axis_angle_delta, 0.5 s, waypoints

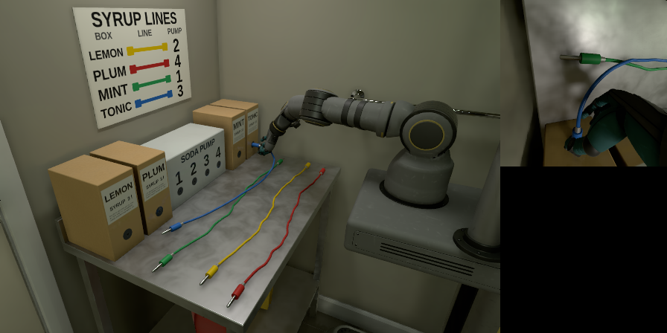R 612 -334 51, 77 -47 -42, -5 62 -79, 24, tips 13 14 105, 13 65 105, 5 37 62. Base. Camera 105 769 539, 41 -81 -43, -89 -45 0

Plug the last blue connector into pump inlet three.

position: -4.1 12.2 4.3; rotation: 0.73 0.17 -0.67 33.8; thumb: 0.0 0.0 0.0; index: 0.0 0.1 0.0; middle: 0.0 -0.1 0.0
